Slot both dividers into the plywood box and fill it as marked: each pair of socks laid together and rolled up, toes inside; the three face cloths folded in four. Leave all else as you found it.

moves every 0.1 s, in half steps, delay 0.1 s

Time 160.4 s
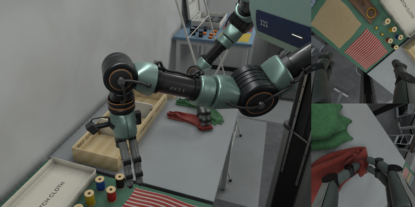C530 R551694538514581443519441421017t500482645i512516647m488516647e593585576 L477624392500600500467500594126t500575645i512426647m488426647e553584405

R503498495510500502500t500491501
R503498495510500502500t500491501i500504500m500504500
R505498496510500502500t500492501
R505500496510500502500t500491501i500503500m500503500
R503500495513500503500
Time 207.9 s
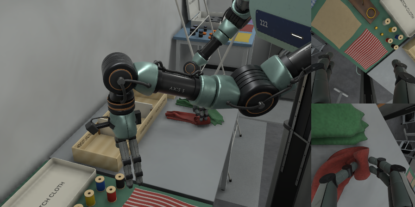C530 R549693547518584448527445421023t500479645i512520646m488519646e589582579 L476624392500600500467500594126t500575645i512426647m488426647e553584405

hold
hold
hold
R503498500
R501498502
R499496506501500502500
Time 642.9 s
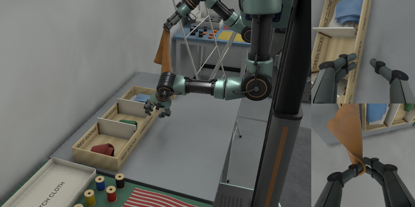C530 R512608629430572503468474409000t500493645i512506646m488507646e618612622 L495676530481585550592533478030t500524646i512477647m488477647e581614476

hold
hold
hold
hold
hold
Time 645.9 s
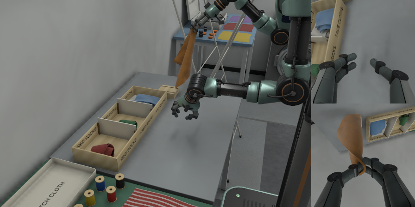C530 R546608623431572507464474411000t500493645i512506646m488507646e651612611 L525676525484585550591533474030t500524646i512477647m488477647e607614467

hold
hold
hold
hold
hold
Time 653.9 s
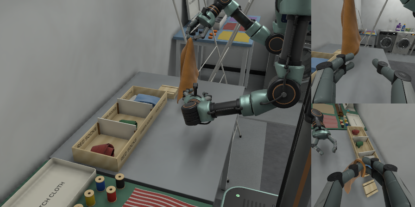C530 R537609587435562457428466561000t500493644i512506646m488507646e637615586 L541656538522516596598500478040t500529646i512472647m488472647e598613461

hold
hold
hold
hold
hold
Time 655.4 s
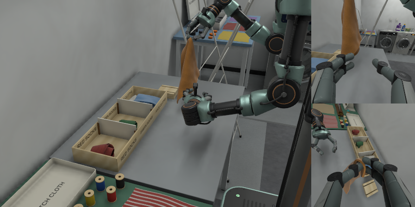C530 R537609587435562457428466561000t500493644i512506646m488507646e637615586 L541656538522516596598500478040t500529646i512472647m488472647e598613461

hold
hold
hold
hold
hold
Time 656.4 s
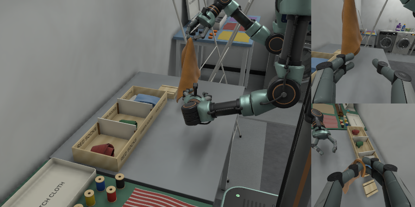C530 R537609587435562457428466561000t500493644i512506646m488507646e637615586 L541656538522516596598500478040t500529646i512472647m488472647e598613461

hold
hold
hold
hold
hold
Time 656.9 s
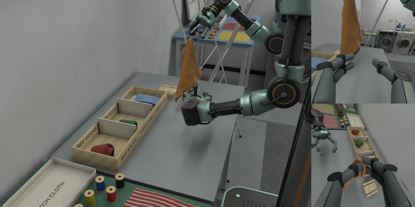C530 R537609587435562457428466561000t500493644i512506646m488507646e637615586 L541656538522516596598500478040t500529646i512472647m488472647e598613461

hold
hold
hold
hold
hold
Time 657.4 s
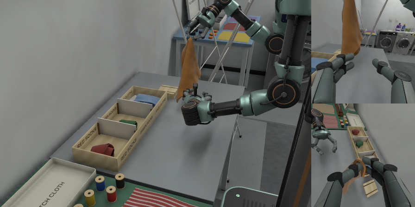C530 R537609587435562457428466561000t500493644i512506646m488507646e637615586 L541656538522516596598500478040t500529646i512472647m488472647e598613461

hold
hold
hold
hold
hold
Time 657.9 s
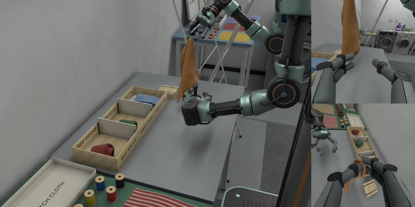C530 R537609587435562457428466561000t500493644i512506646m488507646e637615586 L541656538522516596598500478040t500529646i512472647m488472647e598613461

hold
hold
R503498500497500500500
R503498500496502498500
R503500500495504497500
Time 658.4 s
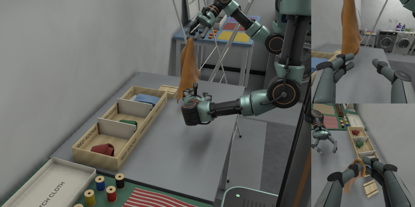C530 R537609587435562457428468562000t500493644i512506646m488507646e637615586 L541656538522516596598500478040t500529646i512472647m488472647e598613461

R503500500493504495500
R503500500491506492500
R503498500488508489500
R503498500484510487500
R501498502483510486500
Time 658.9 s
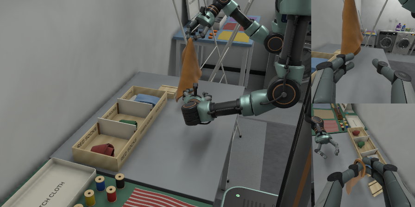C530 R537610587437563455430479568000t500493644i512506646m488507646e636615588 L541656538522516596598500478040t500529646i512472647m488472647e598613461

R503498503483510486500
R504498502482512484500
R504500502480514483500
R503500500479514481500
R501498502478514479500
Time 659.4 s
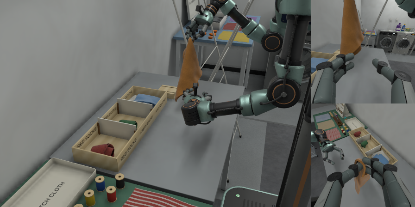C530 R537610588442564450438505578000t500493644i512506646m488507646e634615593 L541656538522516596598500478040t500529646i512472647m488472647e598613461

R501498502478516477500
R503500503478516477500
R503500500479516478500
R503500500479516478500
R503498500478516477500
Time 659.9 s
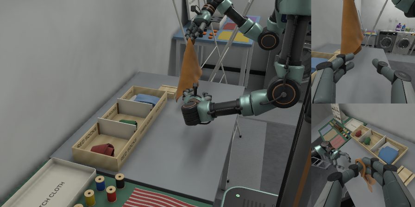C530 R537610588448565445454533583000t500493644i512506646m488507646e631614598 L541656538522516596598500478040t500529646i512472647m488472647e598613461

R504500502480516475500
R504500502480516475500
R501498502481514477500
R501498502482514478500
R504500502483514480500
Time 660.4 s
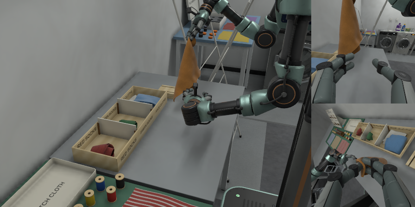C530 R537611588454566440474555580000t500493644i512506646m488507646e629613601 L541656538522516596598500478040t500529646i512472647m488472647e598613461

R503500500483514480500
R503498500486512480500
R503498500488510482500
R503500500489510483500
R501500502491510486500
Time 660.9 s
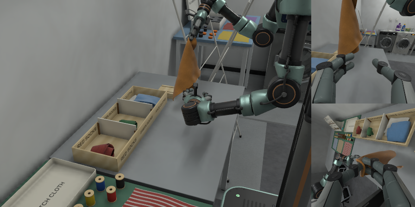C530 R538611589459565436495568573000t500493644i512506646m488507646e627612604 L541656538522516596598500478040t500529646i512472647m488472647e598613460

R501498502491508489500
R503498500492506491500
hold
R503498500497502497500
hold
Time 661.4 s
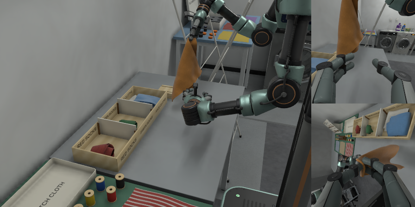C530 R538611589461565434505573568000t500493644i512506646m488507646e627612605 L541656538522516596598500478040t500529646i512472647m488472647e598613460

hold
hold
hold
hold
hold
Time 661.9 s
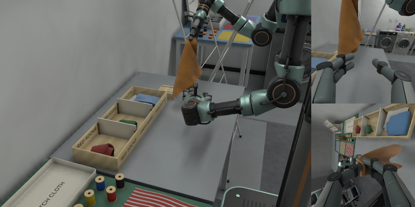C530 R538611589461565434506573568000t500493644i512506646m488507646e627612605 L541656538522516596598500478040t500529646i512472647m488472647e598613460

hold
hold
hold
hold
hold
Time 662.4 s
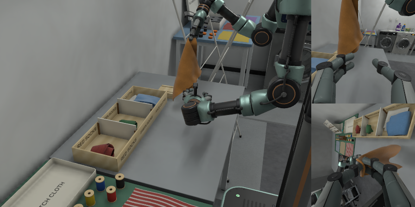C530 R538611589461565434506573568000t500493644i512506646m488507646e627612605 L541656538522516596598500478040t500529646i512472647m488472647e598613460

hold
hold
hold
hold
hold
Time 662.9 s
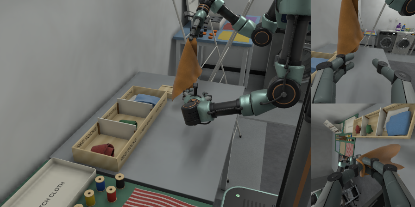C530 R538611589461565434506573568000t500493644i512506646m488507646e627612605 L541656538522516596598500478040t500529646i512472647m488472647e598613460

hold
hold
hold
hold
hold
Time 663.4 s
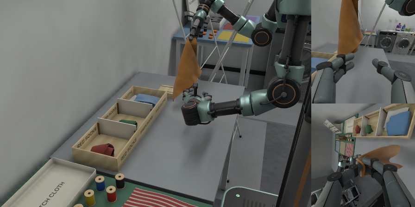C530 R538611589461565434506573568000t500493644i512506646m488507646e627612605 L541656538522516596598500478040t500529646i512472647m488472647e598613460

hold
hold
hold
hold
hold
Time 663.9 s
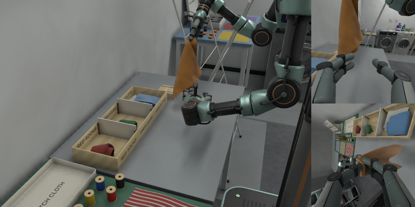C530 R538611589461565434506573568000t500493644i512506646m488507646e627612605 L541656538522516596598500478040t500529646i512472647m488472647e598613460

hold
hold
hold
hold
hold
hold
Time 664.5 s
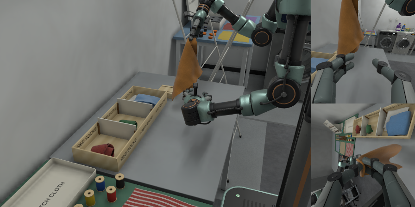C530 R538611589461565434506573568000t500493644i512506646m488507646e627612605 L541656538522516596598500478040t500529646i512472647m488472647e598613460

hold
hold
hold
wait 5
R503498500500502497500
R503500500502506496500
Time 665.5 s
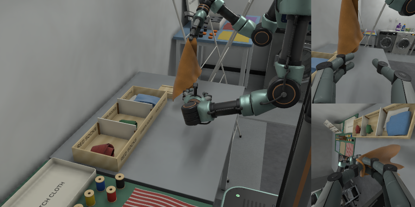C530 R538611589461565434506573568000t500493644i512506646m488507646e626612605 L541656538522516596598500478040t500529646i512472647m488472647e598613460

R501500502502510493500
R502502506504514489500
R502502506505518488500
R502502506504520486500
R504504507506524485500
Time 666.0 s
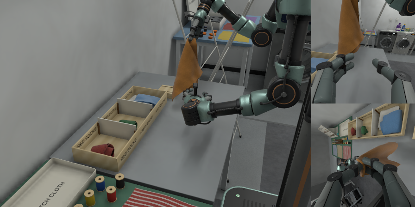C530 R538612590460570442521569569000t500493644i512506646m488507646e625612602 L541656538522516596598500478040t500529646i512472647m488472647e598613460

R502504509506526485500
R502504509504528486500
R502504509507528486500
R504504507505526488500
R504504507504524489500
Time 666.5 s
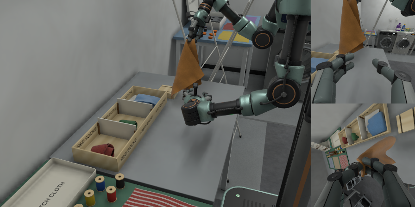C530 R538614593457578454545562564000t500493644i512506646m488507646e624612596 L541656538522516596598500478040t500529646i512472647m488472647e598613460

R504504507505522491500
R502502506505518493500
R503502503502514496500
R501500502502510499500
hold
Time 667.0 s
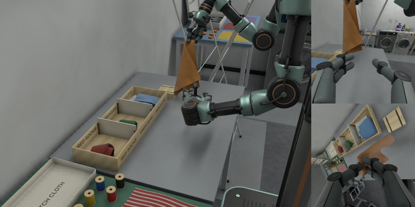C530 R538615595455583466561556556000t500493644i512506646m488507646e623613588 L541656538522516596598500478040t500529646i512472647m488472647e598613461

hold
hold
R503498500
hold
hold
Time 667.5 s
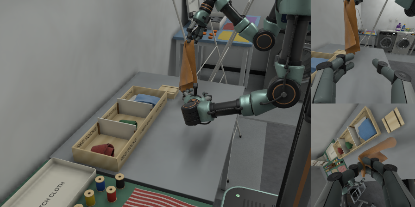C530 R537615595455583467562556555000t500493644i512506646m488507646e623613588 L541656538522516596598500478040t500529646i512472647m488472647e598613461

hold
hold
hold
hold
hold
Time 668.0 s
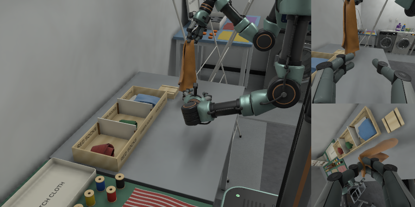C530 R538615595455583467562556555000t500493644i512506646m488507646e623613588 L541656538522516596598500478040t500529646i512472647m488472647e598613461

hold
hold
hold
hold
hold
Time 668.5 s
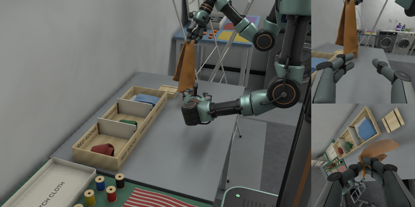C530 R538615595455583467562556555000t500493644i512506646m488507646e623613588 L541656538522516596598500478040t500529646i512472647m488472647e598613461

hold
hold
hold
hold
hold
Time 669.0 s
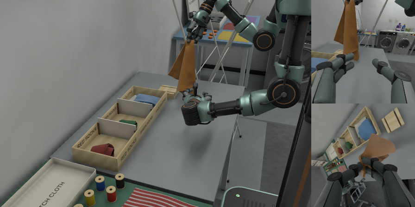C530 R538615595455583467562556555000t500493644i512506646m488507646e623613588 L541656538522516596598500478040t500529646i512472647m488472647e598613461

hold
hold
hold
hold
hold
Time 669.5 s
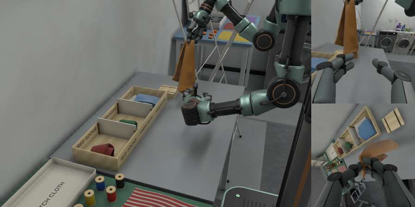C530 R538615595455583467562556555000t500493644i512506646m488507646e623613588 L541656538522516596598500478040t500529646i512472647m488472647e598613461

hold
hold
hold
hold
hold
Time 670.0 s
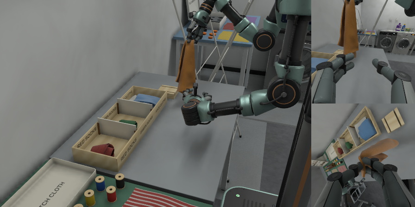C530 R538615595455583467562556555000t500493644i512506646m488507646e623613588 L541656538522516596598500478040t500529646i512472647m488472647e598613461

hold
hold
hold
hold
hold
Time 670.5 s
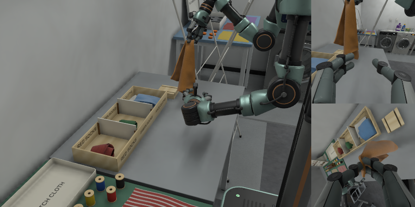C530 R538615595455583467562556555000t500493644i512506646m488507646e623613588 L541656538522516596598500478040t500529646i512472647m488472647e598613461

hold
hold
hold
hold
hold
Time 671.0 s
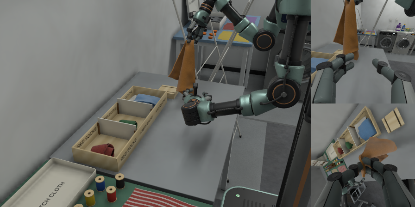C530 R538615595455583467562556555000t500493644i512506646m488507646e623613588 L541656538522516596598500478040t500529646i512472647m488472647e598613461

hold
hold
hold
hold
hold
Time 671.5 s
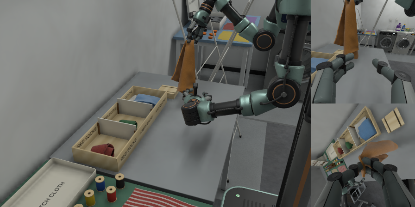C530 R538615595455583467562556555000t500493644i512506646m488507646e623613588 L541656538522516596598500478040t500529646i512472647m488472647e598613461

hold
hold
hold
hold
hold
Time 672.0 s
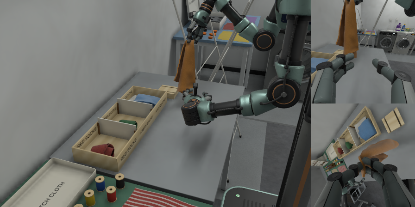C530 R538615595455583467562556555000t500493644i512506646m488507646e623613588 L541656538522516596598500478040t500529646i512472647m488472647e598613461

hold
hold
hold
hold
hold
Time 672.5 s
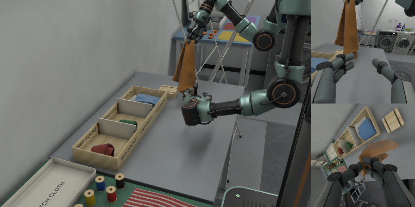C530 R538615595455583467562556555000t500493644i512506646m488507646e623613588 L541656538522516596598500478040t500529646i512472647m488472647e598613461

hold
hold
hold
hold
hold
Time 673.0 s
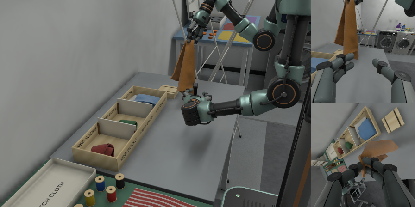C530 R538615595455583467562556555000t500493644i512506646m488507646e623613588 L541656538522516596598500478040t500529646i512472647m488472647e598613461

hold
hold
hold
hold
hold
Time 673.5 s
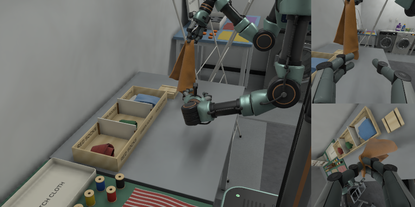C530 R538615595455583467562556555000t500493644i512506646m488507646e623613588 L541656538522516596598500478040t500529646i512472647m488472647e598613461

hold
hold
hold
hold
hold
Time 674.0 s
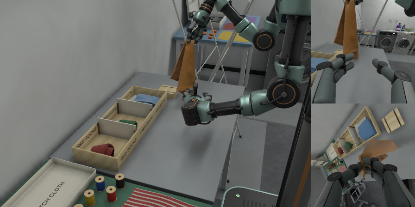C530 R538615595455583467562556555000t500493644i512506646m488507646e623613588 L541656538522516596598500478040t500529646i512472647m488472647e598613461

hold
hold
hold
hold
hold
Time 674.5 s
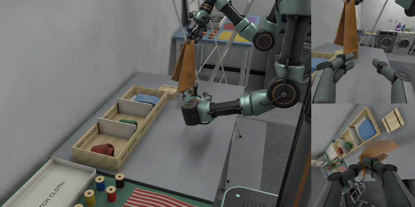C530 R538615595455583467562556555000t500493644i512506646m488507646e623613588 L541656538522516596598500478040t500529646i512472647m488472647e598613461

hold
hold
hold
hold
hold
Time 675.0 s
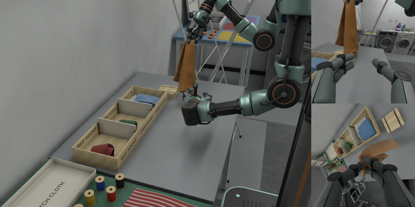C530 R538615595455583467562556555000t500493644i512506646m488507646e623613588 L541656538522516596598500478040t500529646i512472647m488472647e598613461

hold
hold
L492498506
L480500517t500499500i500501500
L465500529500498500500
L452500540t500498500m500502500
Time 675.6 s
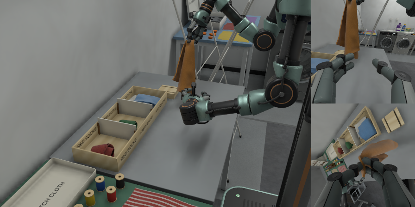C530 R538615595455583467562556555000t500493644i512506646m488507646e623613588 L539656539522516596598500478040t500529646i512472647m488472647e595614462

L445500546500498500500t500499500m500501500
L443502550500498500500t500498500i500501500m500502500
L450502549500498500500t500499500
L460500546
L472500544i500501500
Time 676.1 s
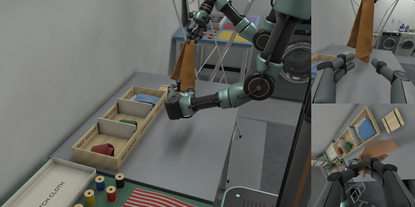C530 R537615595455583467562556555000t500493644i512506646m488507646e623613588 L523657553520515597598500480036t500527646i512474647m488474647e579612477

L480500548t500499500m500501500
L487502553i500502500
R503498500 L489502556i500501500m500501500
L493502555t500499500i500501500
L495500551
